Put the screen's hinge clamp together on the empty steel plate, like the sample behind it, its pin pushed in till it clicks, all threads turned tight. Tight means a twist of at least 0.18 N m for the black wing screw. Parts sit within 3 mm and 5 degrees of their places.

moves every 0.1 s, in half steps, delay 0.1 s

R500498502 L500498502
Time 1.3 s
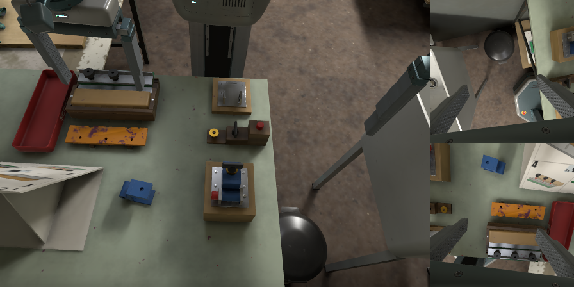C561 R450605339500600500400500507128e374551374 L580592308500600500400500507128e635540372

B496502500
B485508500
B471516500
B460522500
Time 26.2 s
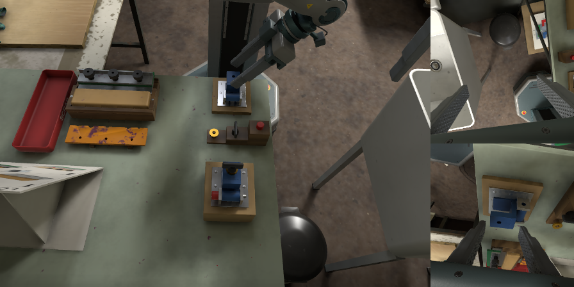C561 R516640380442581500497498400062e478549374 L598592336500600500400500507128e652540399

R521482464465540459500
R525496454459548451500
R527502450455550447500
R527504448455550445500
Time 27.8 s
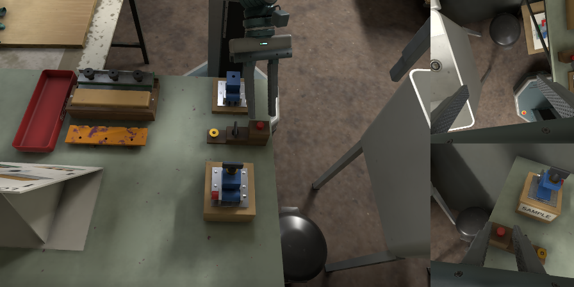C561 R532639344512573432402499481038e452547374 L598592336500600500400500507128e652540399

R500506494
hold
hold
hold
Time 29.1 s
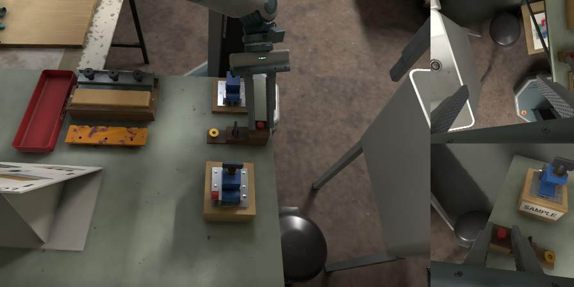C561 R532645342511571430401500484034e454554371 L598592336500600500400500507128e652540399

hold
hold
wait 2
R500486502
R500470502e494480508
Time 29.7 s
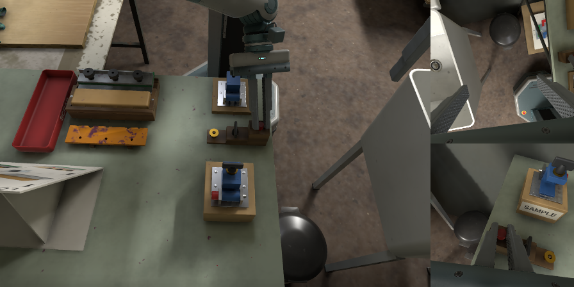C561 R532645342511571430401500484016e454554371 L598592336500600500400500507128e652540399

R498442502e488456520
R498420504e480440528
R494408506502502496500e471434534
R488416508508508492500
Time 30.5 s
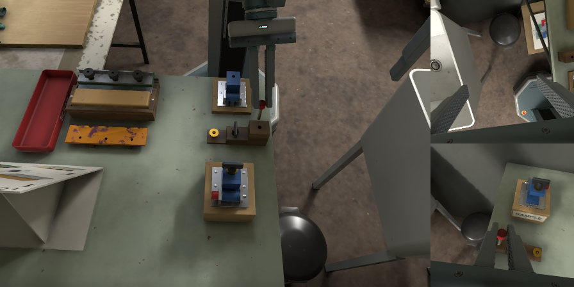C561 R528626344511576437401510494016e443541379 L598592336500600500400500507128e652540399

R437538543553552455500e390560508
R437536545553552455500
R439536545553552455500
R441534543553552455500
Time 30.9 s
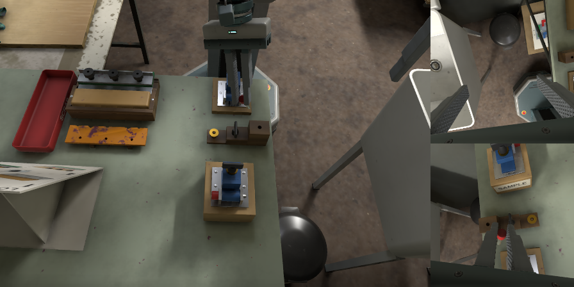C561 R517632351517589458410532531016e424550380 L597592336500600500400500507128e652540399

R441534543553554455500
R441532541553552455500
R443532541553552455500e385582562
R443530541553552455500
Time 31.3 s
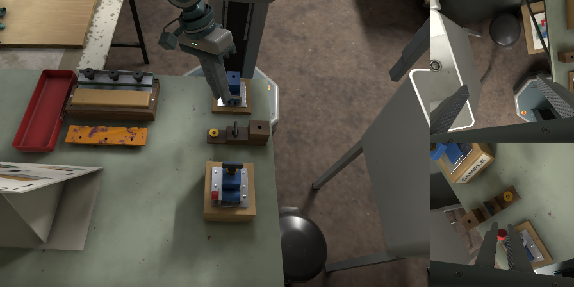C561 R507639358533592481438537569016e402564387 L597592336500600500400500507128e652540399

R443528539553552455500
R445528537553552455500
R447528535551550457500
R453532531545546461500
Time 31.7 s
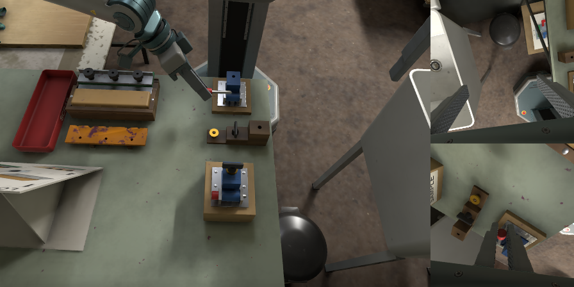C561 R497644365555584496474522594016e382579402 L597592336500600500400500507128e653540399

R468540527533534471500
R484546522522522482500
R498542516512510490500
R504532510
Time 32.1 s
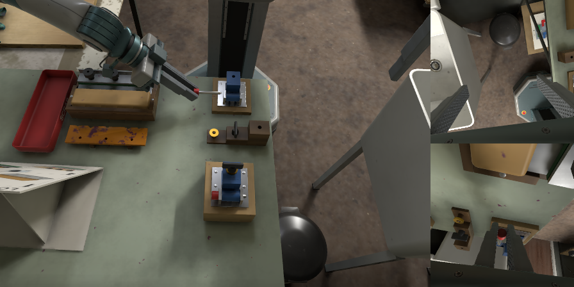C561 R490651370570572499499502600016e372591415 L597592336500600500400500507128e652540399

R504518506
hold
hold
hold
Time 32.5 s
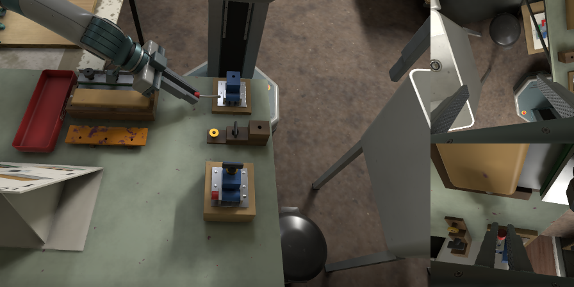C561 R491656371571570500501499600016e371594415 L597592336500600500400500507128e652540399

hold
hold
hold
R502498502
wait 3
R502498502
R504500502
R510500502498502498500
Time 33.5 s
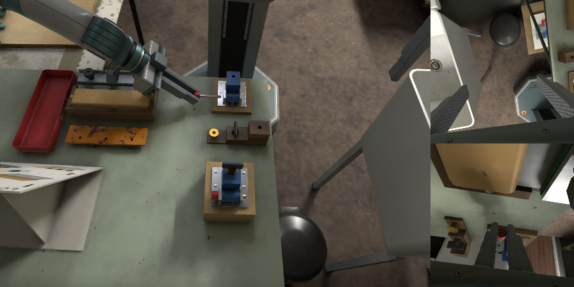C561 R491656371571570500501500600016e372594415 L597592336500600500400500507128e652540399

R514500502
R520498502e512496482
R524498502e516494476
R530498501e521494470
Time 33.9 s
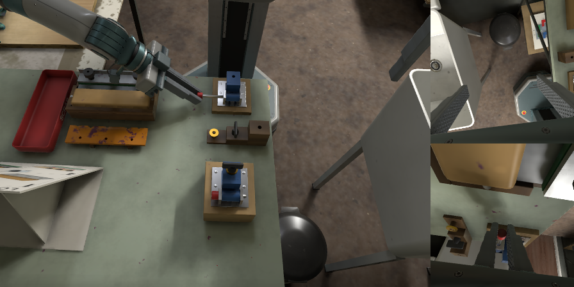C561 R493656371572570499501500600016e372594414 L597592336500600500400500507128e652540399

R534498501
R536498501
R538498501
R540498501
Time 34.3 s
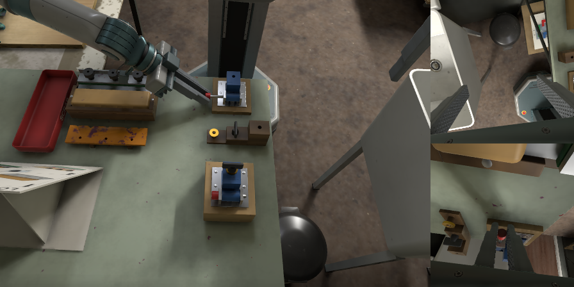C561 R499656371571570499501500600016e376593409 L597592336500600500400500507128e652540399

R542498501
R544498503
R540498503
R532498503
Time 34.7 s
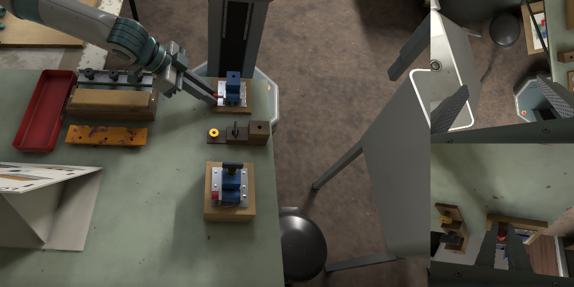C561 R504656371571570499501500600016e380592404 L597592336500600500400500507128e652540399

R524498502
hold
hold
R506498502
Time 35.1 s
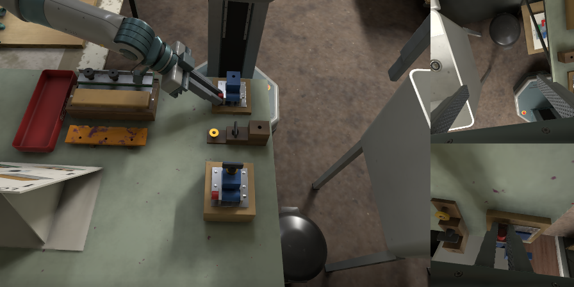C561 R507656371571570499502500600016e382592401 L597592336500600500400500507128e652540399

R498498502
R496498502
hold
hold
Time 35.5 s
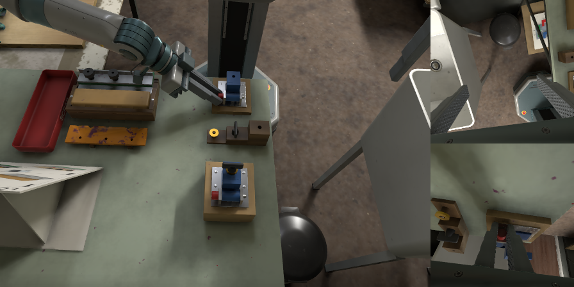C561 R507656371571570499501500600016e381592402 L598592336500600500400500507128e653540399

hold
R498498502500500500518
hold
R498498502
hold
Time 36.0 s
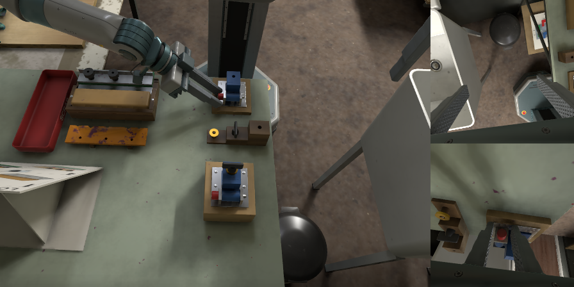C561 R507656371571570499501500600034e381592402 L597592336500600500400500507128e652540399

R498496502
R492492502
R486484498500498504505
R482478488498492512500
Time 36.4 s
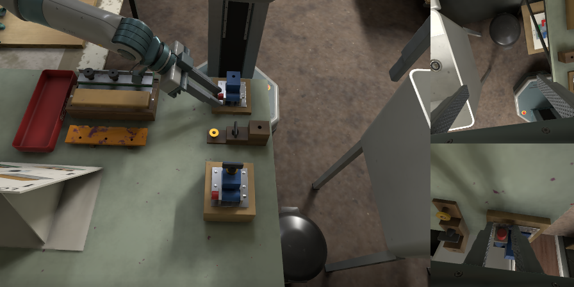C561 R506656371571570499501500600034e380592403 L597592336500600500400500507128e652540399

R484476472494486526500e533448465
R489480454491478542500e563426435
R495484436489470556500e604412408
R499486422487464568500e640400394
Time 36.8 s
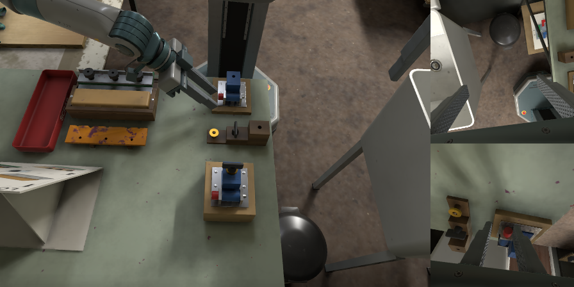C561 R503652366561579502494503600039e385585398 L597592336500600500400500507128e652540399

R503488418485464572500
R503492420483464570500
R501500430485470562500
R499508446489476548500
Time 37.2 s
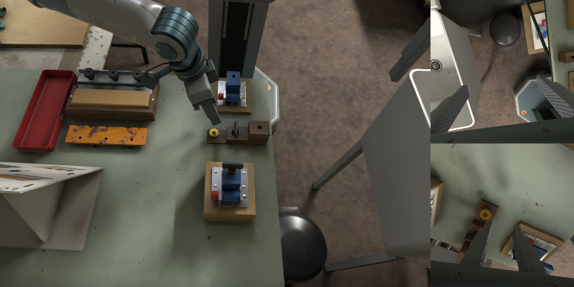C561 R504650352524597504470503595039e410568381 L598592336500600500400500507128e652540399

R499516464491484532500
R498518482
R496516494
R498508500498500502500
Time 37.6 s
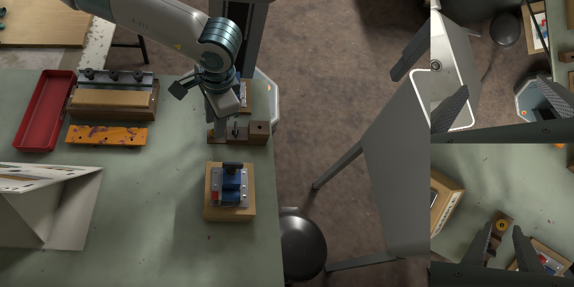C561 R504653344501600501458500591039e426563374 L598592336500600500400500507128e652540399

hold
hold
hold
hold
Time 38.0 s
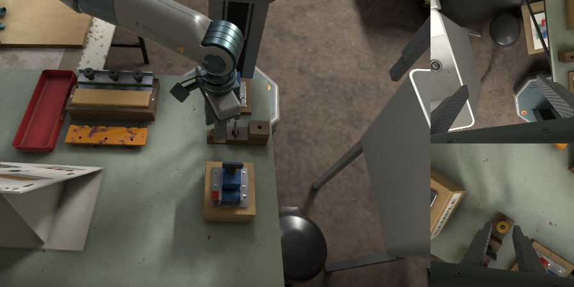C561 R504654344500600500458500591039e427564374 L598592336500600500400500507128e652540399

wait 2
R496498504
hold
R496498502
hold
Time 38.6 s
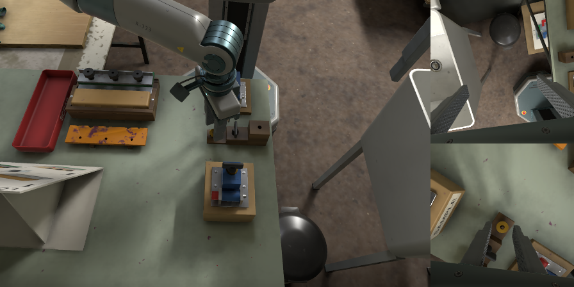C561 R504654344500600500458500591039e427564374 L598592336500600500400500507128e652540399

hold
R498506502
R498512502
R498516502
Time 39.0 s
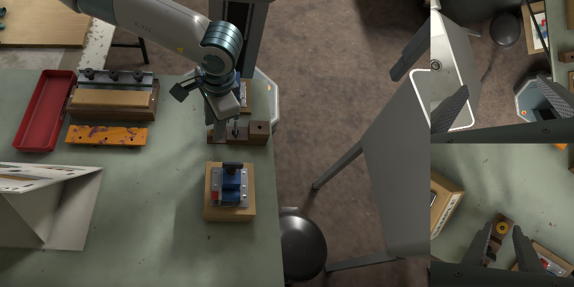C561 R503655344500600500459500591039e427564374 L598592336500600500400500507128e652540399

R498516502
hold
hold
hold
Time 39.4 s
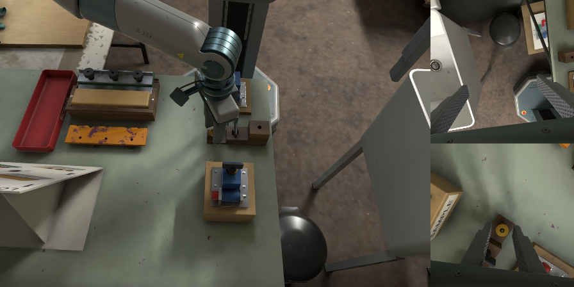C561 R503657344500600500458500591039e427566373 L598592336500600500400500507128e652540399

R498498502500500500461
hold
hold
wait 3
R500488502
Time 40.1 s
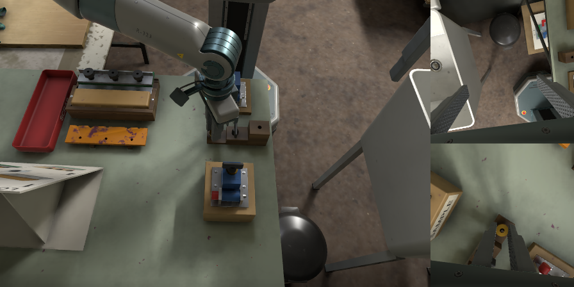C561 R503657344500600500458500591021e427566373 L598592336500600500400500507128e652540399

R500476506
R504456516500494500500
R507442530500486500500e500464510
R515436552500476500500
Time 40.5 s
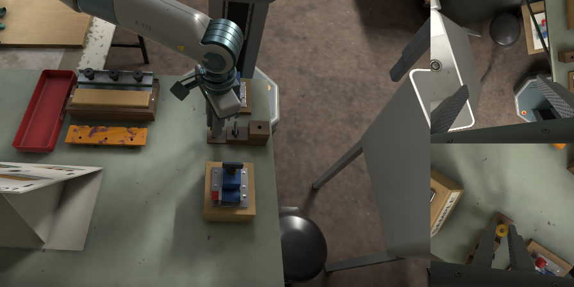C561 R504652345500600500457500590021e427564374 L598592336500600500400500507128e652540399

R521438572500468500500
R526450590500462500500
R530462601502458500500
R534476611502454500500e520480500
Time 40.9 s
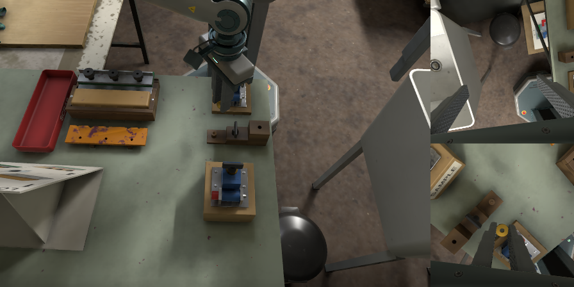C561 R508642358500600499439501579021e427556376 L598592336500600500400500507128e652540399

R534488611502454500500e526480498
R530502601502460500500
R525510582502468500500
R515516554502480500500
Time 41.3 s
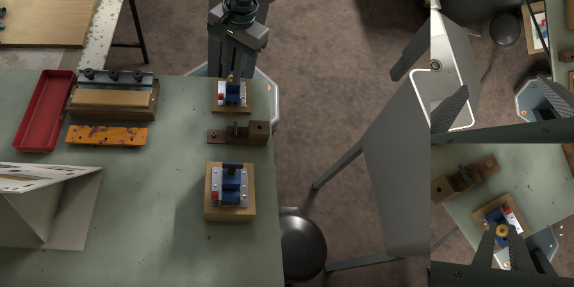C561 R514641377499600499420500560021e431552376 L598592336500600500400500507128e652540399

R508514528502490498500
R502510512
hold
hold
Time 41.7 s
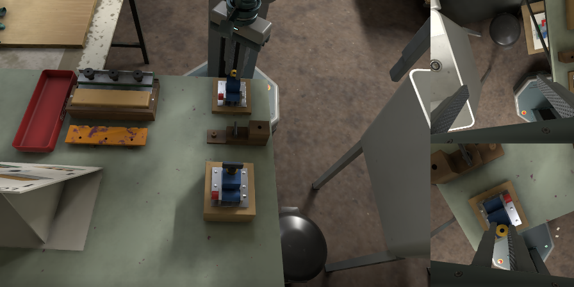C561 R516643382500600500416500555021e434553375 L597592336500600500400500507128e652540399

hold
R498504502
R498508500
R496510500
R498508500498500500512
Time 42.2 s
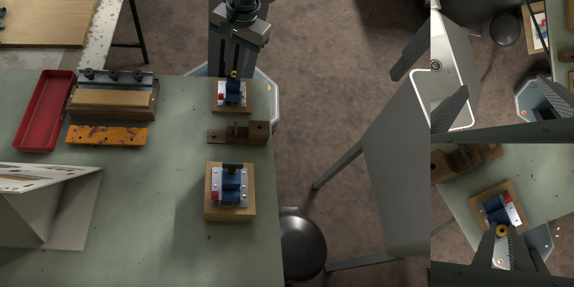C561 R516644382500600500416500555021e434554375 L598592336500600500400500507128e652540399

hold
hold
hold
hold
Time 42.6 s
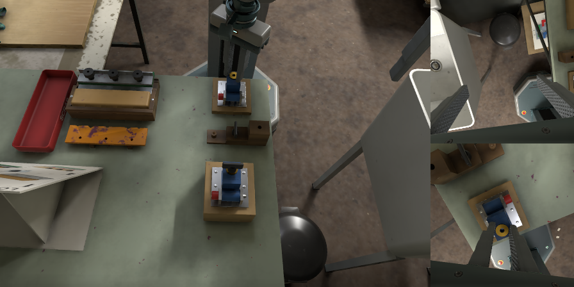C561 R516645382500600500416500555033e434554375 L598592336500600500400500507128e652540399

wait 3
R498492502
R498482498500498500500
R498472486500492500500
R501470470500486500500
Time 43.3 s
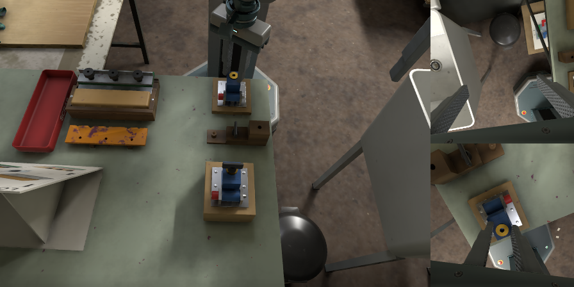C561 R516644381500600500416500555033e434554375 L598592336500600500400500507128e652540399

R501476446500476500500
R501486424500468500488
R502496408500460500500
R502502400500456500500
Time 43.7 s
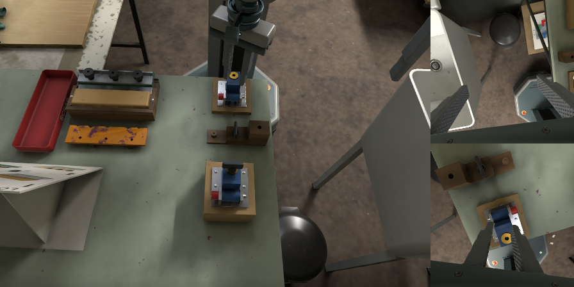C561 R516640373500600500410500543029e433555375 L598592336500600500400500507128e652540399

R502506394498454500500e512534484
R502512394498454500500e518534484
R502520410498460500500
R501528430498470500500
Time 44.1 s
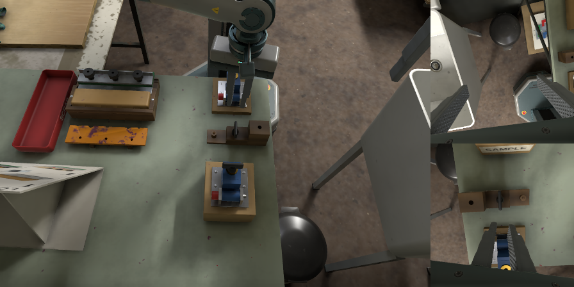C561 R517641354500600501401500516021e435561372 L597592336500600500400500507128e652540399

R501526458498482500500
R500522482
R500512496
hold
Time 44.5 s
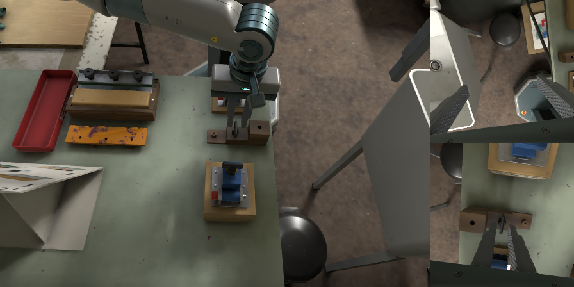C561 R517646344500600501400500502021e437566370 L598592336500600500400500507128e652540399

hold
hold
R498508502498498500500
R498518502
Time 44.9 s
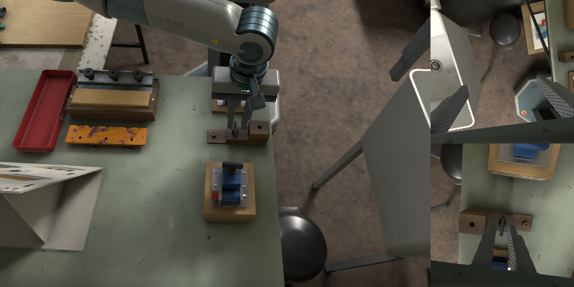C561 R517647344500600500400500502021e437567370 L598592336500600500400500507128e652540399

R498524502
R498524502
R498516502500498498500
hold
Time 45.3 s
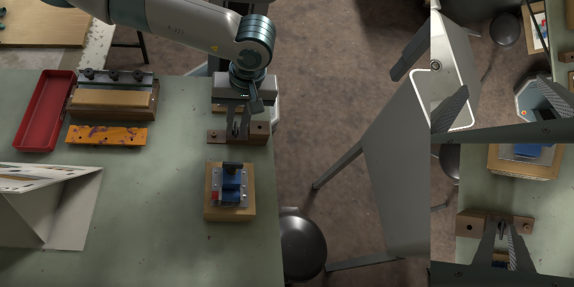C561 R517651344500600500400500501021e437569370 L598592336500600500400500507128e652540399

hold
R498498502500500500479
hold
hold
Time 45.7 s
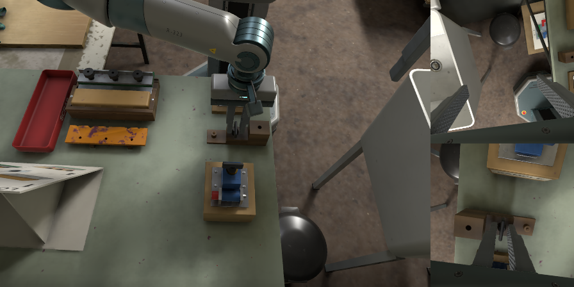C561 R517652344500600500400500501006e437570370 L597592336500600500400500507128e652540399

hold
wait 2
R500486502
R500472504
R498448504500496500500
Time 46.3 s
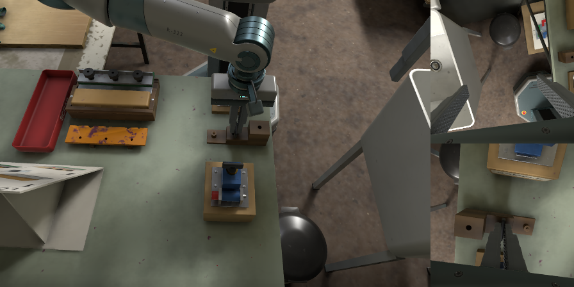C561 R517650344500600500400500501006e437569370 L598592336500600500400500507128e652540399

R498432508500486500500e498460510
R498428516500462500500
R497436530500432500500
R497450540500404500500
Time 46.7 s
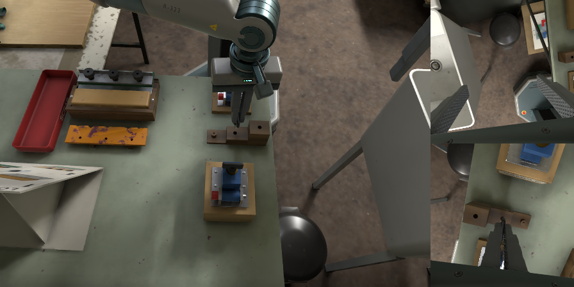C561 R517639345500600500401500486006e436563371 L598592336500600500400500507128e652540399

R495460546500386500500
R495466550500378502500e490502502
R495470554500374502500e490502502
R497476556500374502500e494508500
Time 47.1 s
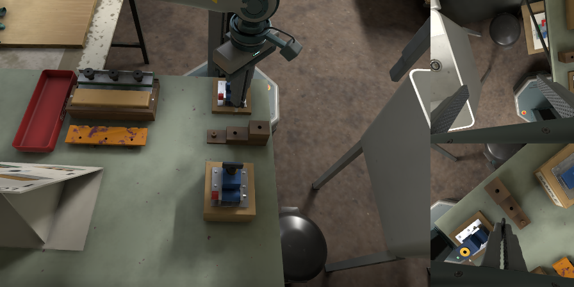C561 R517632353500600499434500425006e434562372 L597592336500600500400500507128e652540399

R497484558502374500500e490512500
R497492558502374500500
R495494560500374500500
R495498562500372500500
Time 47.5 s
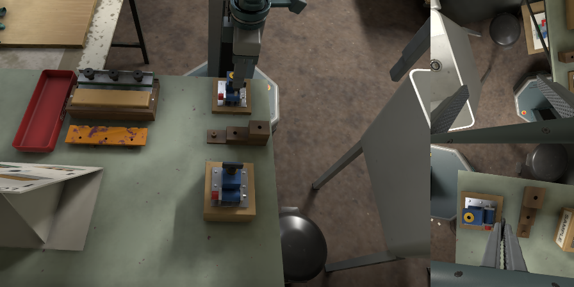C561 R516630364500600500507500400006e432563372 L598592336500600500400500507128e652540399

R497500562500372500500
R497500562500374502500
R497500560500376500500e506524494
R497502554502390500500e504522494
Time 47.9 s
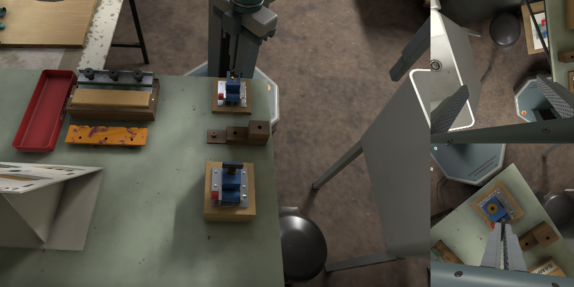C561 R516630374500600499576500435006e431568371 L597592336500600500400500507128e652540399

R495508546502408500500e502520496
R497512532502440500500e502518496
R498512518500468500500e502518496
R498506508500488500500e500510498
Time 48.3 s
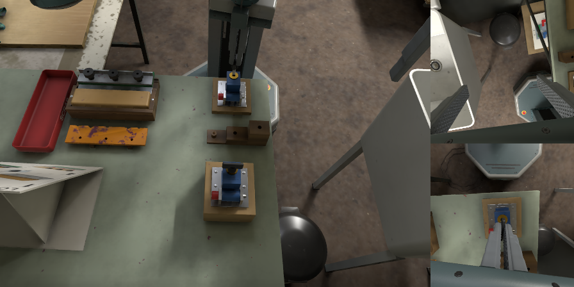C561 R516631381500600500598500482006e432571371 L598592336500600500400500507128e652540399

Re498510498
R498500502
hold
hold
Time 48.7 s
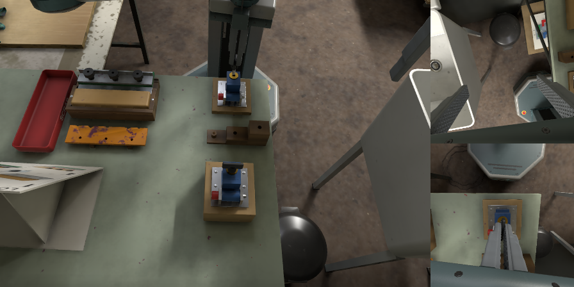C561 R516632382500600500599500485006e432573370 L598592336500600500400500507128e652540399

hold
R498502502
R500504502
R500508502
R498510502
R498510502
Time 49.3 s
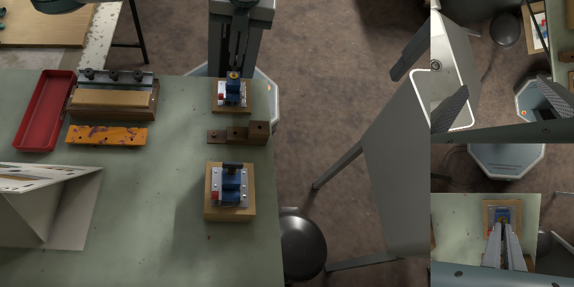C561 R516633382500600500599500485006e432573370 L598592336500600500400500507128e652540399

R498510502
R498510502
R498512502
R498512502
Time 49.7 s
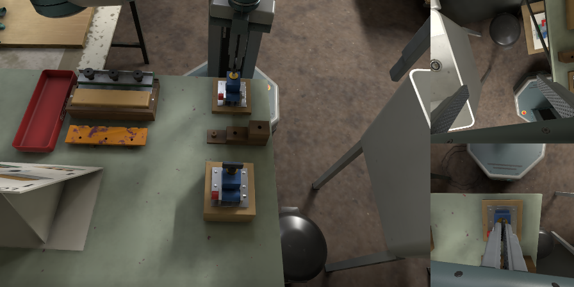C561 R516635382500600500599500485006e432575370 L598592336500600500400500507128e652540399

R498512502
R498512502
R498512502
R498508502
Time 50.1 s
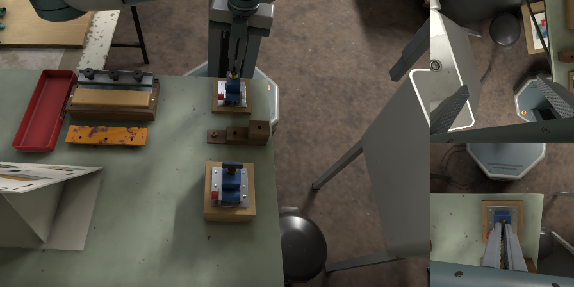C561 R516638382500600500599500485006e432577370 L598592336500600500400500507128e652540399

hold
hold
R500500500498546500500
R500500500498594500500
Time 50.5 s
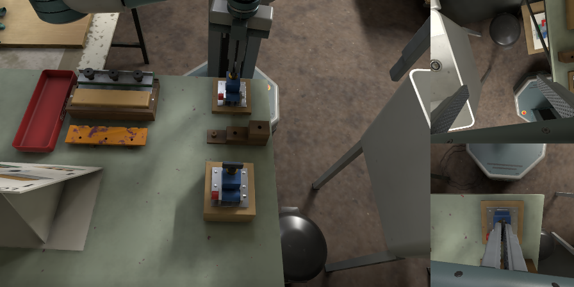C561 R516639382500600500599500485006e432577369 L597592336500600500400500507128e652540399

R498500500498626500500e498472506
R498500502498634500500
R498500502500636500500
R498500502500636500500
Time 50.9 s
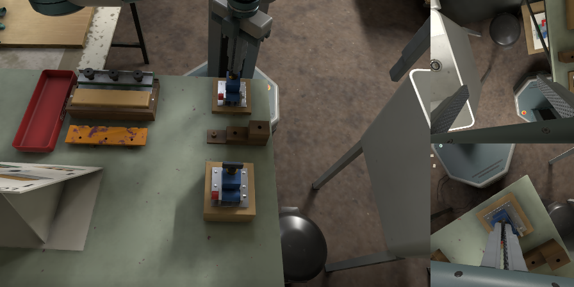C561 R516639382500600500568500427006e432573370 L598592336500600500400500507128e652540399

R498500502500636500500
R498500502500636500500e500470506
R498500502500636500500
R498500502500636500500
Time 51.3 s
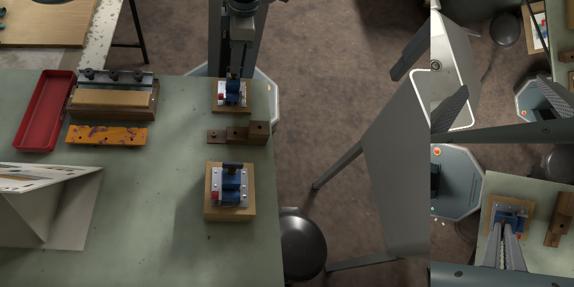C561 R516639382500600500490500400006e431568371 L598592336500600500400500507128e652540399

R498500502500636500500
R498500502500634500500
R498500502500634500500e502468508
R498500502500636498500
